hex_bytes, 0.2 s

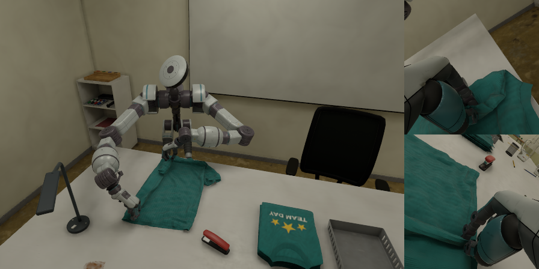R -354 1012 927, 0 100 0, 91 0 -40, 0, tips 24 53 151, 38 66 154, 5 63 153. L -211 1003 1428, 1 100 0, 99 -1 -14, 0, tips 21 -50 151, 28 -69 154, 6 -66 152. Base. Camera 1051, 1 49 87, 100 -1 0

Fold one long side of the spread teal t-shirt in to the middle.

80480E80D800800800FFF8008008008008008008008008007FC80E823800800800FFF800800800800800800800800800800800800
